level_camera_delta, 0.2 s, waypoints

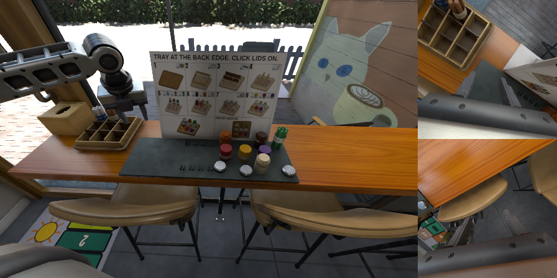R 510 230 159, 0 100 0, 96 0 -30, 70. L -240 288 411, -9 96 25, 95 0 32, 52. Base. Head 17 43. Camera 414, 0 68 73, 100 0 0

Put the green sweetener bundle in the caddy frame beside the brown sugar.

R500500500 L560501486499516499500 B500500500 E499500
